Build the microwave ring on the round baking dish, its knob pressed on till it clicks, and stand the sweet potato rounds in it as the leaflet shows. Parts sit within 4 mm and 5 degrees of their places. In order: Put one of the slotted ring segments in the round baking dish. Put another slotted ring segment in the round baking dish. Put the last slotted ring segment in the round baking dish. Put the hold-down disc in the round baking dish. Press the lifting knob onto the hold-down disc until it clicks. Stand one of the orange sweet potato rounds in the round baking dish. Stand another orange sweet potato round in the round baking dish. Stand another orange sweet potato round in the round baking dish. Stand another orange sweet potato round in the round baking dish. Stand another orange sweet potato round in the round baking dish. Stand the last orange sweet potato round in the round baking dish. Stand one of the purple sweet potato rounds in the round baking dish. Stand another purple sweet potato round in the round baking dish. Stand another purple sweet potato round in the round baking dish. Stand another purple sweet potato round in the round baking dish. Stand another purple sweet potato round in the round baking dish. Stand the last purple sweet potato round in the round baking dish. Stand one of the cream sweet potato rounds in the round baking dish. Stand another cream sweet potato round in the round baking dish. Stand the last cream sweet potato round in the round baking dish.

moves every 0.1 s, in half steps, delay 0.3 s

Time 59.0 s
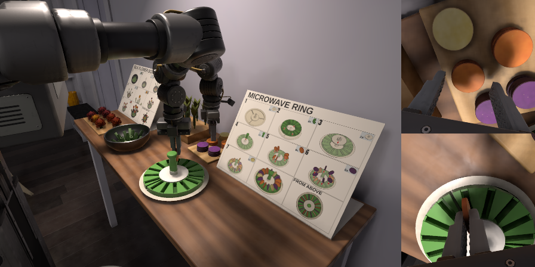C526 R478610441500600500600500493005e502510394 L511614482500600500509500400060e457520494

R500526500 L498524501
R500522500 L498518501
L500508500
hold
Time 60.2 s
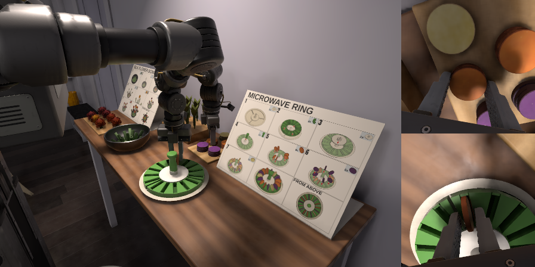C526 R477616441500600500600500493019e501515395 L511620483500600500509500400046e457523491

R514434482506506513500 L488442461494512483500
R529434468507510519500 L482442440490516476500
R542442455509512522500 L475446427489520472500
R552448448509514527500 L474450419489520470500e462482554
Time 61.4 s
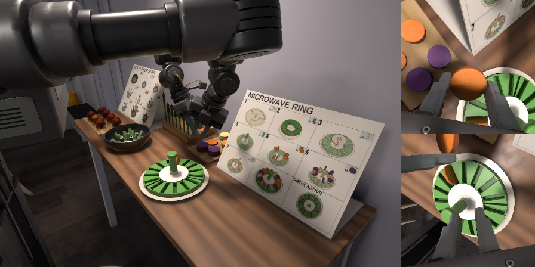C526 R497586423459589519586544476019e520503352 L498592447545587480473492404045e444512515

R486498522503510530500 L495488445499512476500
R470520526503508523500 L502498468500508482500
R464532522503506514500 L501502488
R469528515501502506500
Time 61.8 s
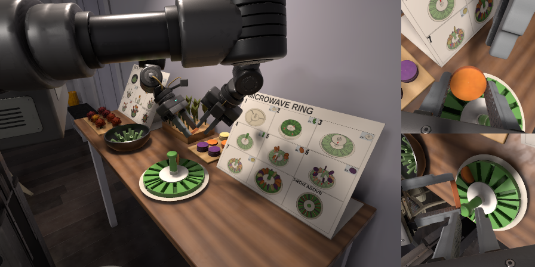C526 R501579424442577527571564472019e521504347 L494585431561574472460498408045e445516513

R485514505
hold
hold
hold
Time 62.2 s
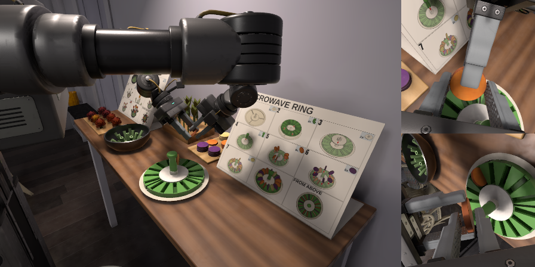C526 R494584429435570530564571470019e521513349 L494585429564571471458501409045e446520512

R500500500500500500487 L500500500
hold
hold
hold
hold
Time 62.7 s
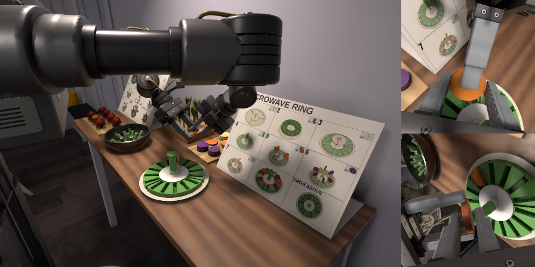C526 R494584428436571530564571470019e521513349 L494585429564571471458500409045e446520512

R500500500500500500497
L500500500500500500514
hold
R500500500500500500506
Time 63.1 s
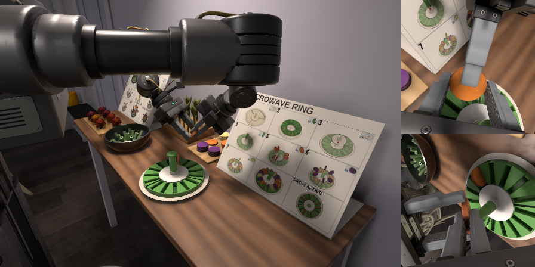C526 R494584428436570530564571470007e521513349 L494585429564571471458500409046e446520512

hold
hold
hold
R507492496501500497500 L495494503499498503500
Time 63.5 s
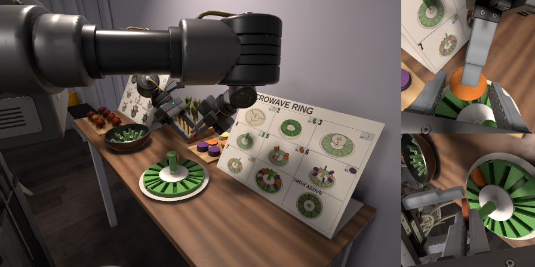C526 R494584428436570530564571470005e521513349 L494585429564571471458500409060e446520512

R520478490500498496500 L486486507499498507500
R526470485502494490500 L486486520499496512500
R523472480503488483500 L495496540501492520500
R510484479504484476500 L506510557501488524500
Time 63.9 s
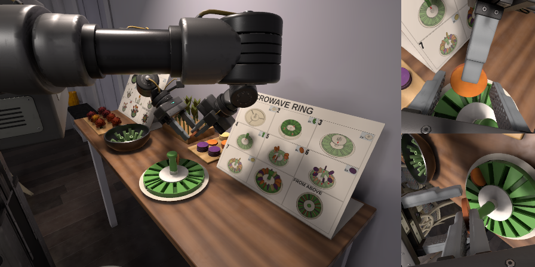C526 R496583428436571530565570471006e521513349 L493585429563572471459499409060e446520512

R493502486504480471500 L516520564502486526500
R479516490503478470500 L521524565502486526500
R472522494503478470500 L525526568502486526500e491482509
R468524498501478470500 L526530567502486526500
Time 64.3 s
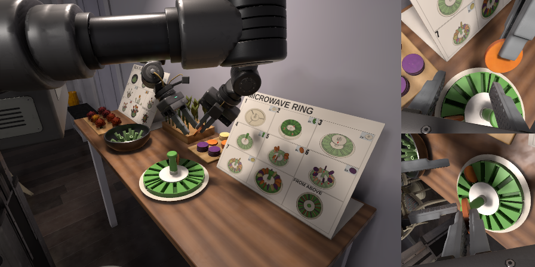C526 R499579424444579526576561478006e521505347 L493585438554580475465494406060e444513514

R462524505499478471500 L527532569503486525500
R459524511499478471500 L527532569505486524500
R455522522499476471500 L528530571505484524500
R452522530497476472500 L526532567505484524500
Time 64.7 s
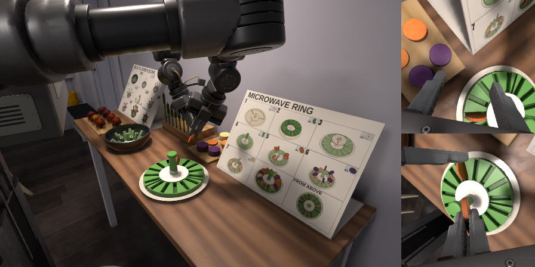C526 R493584423459589519590543493006e520501350 L499591452540590481477490403060e443510517

R449524536496476473500 L526534565507484523500
R445526543494476474500 L525534564507484523500
R445530547494474474500 L526536561507484523500
R450544543492474475500 L523542556509486522500
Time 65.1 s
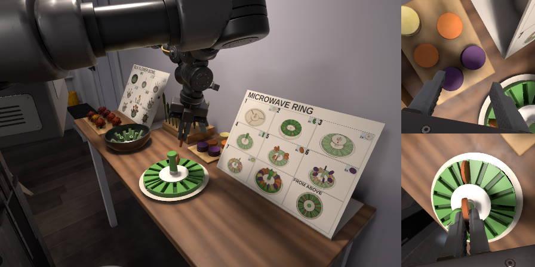C526 R483589428476596511597523509006e517499363 L505598467525596488490490401060e445510514

R455564535493476477500 L518548549511486522500
R471570523496482482500 L512548534510486520500
R487566511496490488500 L505542515507488514500
R498546501497496495500 L501530502505494506500
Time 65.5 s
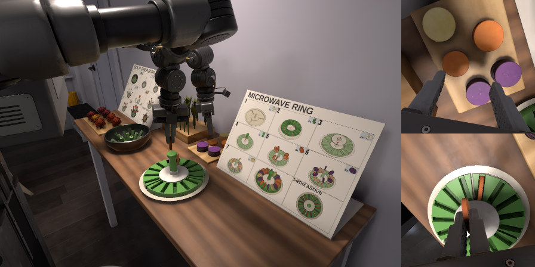C526 R472597438493600503596506527006e507500386 L510607479509600495502495400060e451513505

R499522498499498498500 L499514498504498503500
R500504500
hold
hold
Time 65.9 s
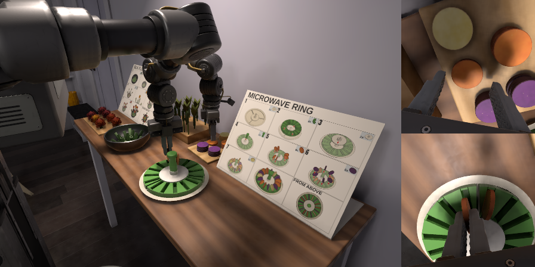C526 R470609440500600499594500533006e499508397 L511614482500600500509500400060e457519494

R500510500 L500514500
R500522500 L501528502
R500528500 L501534502
R500526500 L501530502
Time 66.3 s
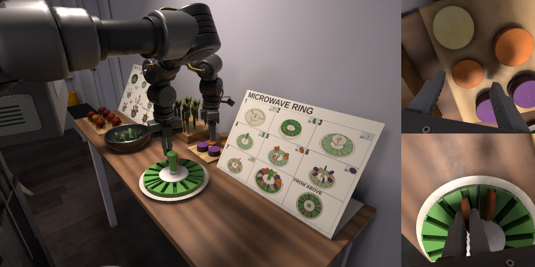C526 R470610440500600500594500533006e499508397 L511615483500600500509500400060e457519493

R499516498502500499500 L498520501
L499506498
hold
R500500500500500500514 L499500498499500498484
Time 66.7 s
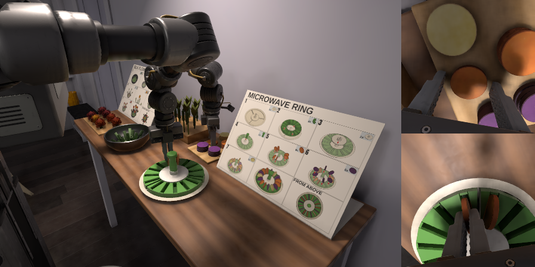C526 R470615440500600500594500533006e499512398 L511621483499600500509500400060e457524491

L500500500
hold
hold
R500496500 L500496500
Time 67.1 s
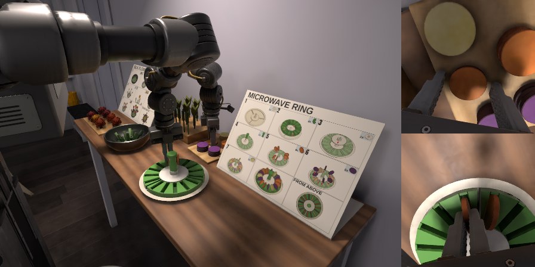C526 R470615440500600500594500533011e499513397 L511622483500600500509500400058e457524491

R498478501501502502500 L500476500499502498500
R500456500502506504500 L498456496497506495500
R508442498505514506500 L491446482491514487500
R516438497507522510500 L481446467486520480500
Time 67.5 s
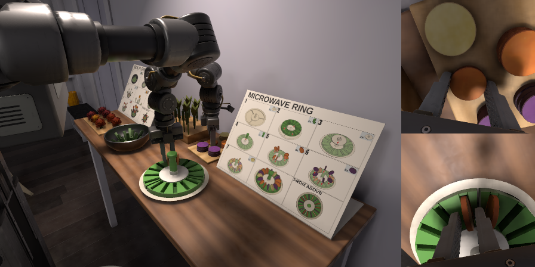C526 R470615440500600500594500533020e499513397 L511621483500600500509500400045e457524492

R521442497507526514500e539466447 L476448460484522477500
R525450497508530516500e537472444 L473454455483524475500e448478575
R528456497509530518500 L473460453483524475500
R528458497509530518500 L471464454485524474500
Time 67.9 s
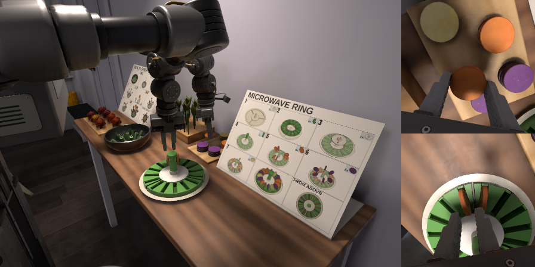C526 R472602440495600505598504522020e504506392 L508610478511599492497493400045e451517504

R529462495506530517500 L470468452487522473500
R527464496504530518500 L470466452486522471500
R527466496505528520500 L470468452488522470500
R527466496505528520500 L471468454489522470500
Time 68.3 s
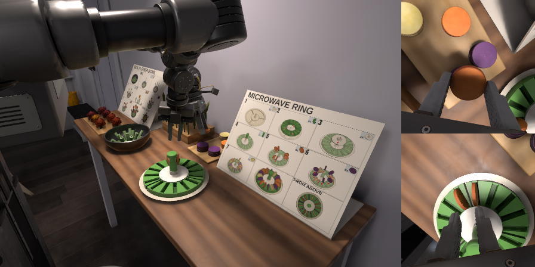C526 R478593439484598514599516500020e511502379 L502602469527594479478485404045e441514518

R527466496503528521500 L471468454490522471500
R528468497502528521500 L471468454491520469500
R526470498502528521500 L471468454493518468500
R522474500502528521500 L472470456493518468500
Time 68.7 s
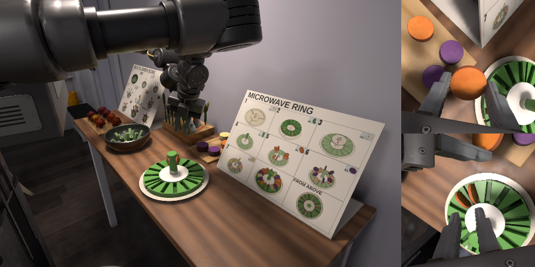C526 R484586438475594521593530480020e516501367 L496595459542584466459484410045e431516528

R521476501503528523500 L473470455492518466500
R519482502500526522500 L476474456495516467500
R511496508498526523500 L488484461497514470500
R498514514498524523500 L499496471497510479500
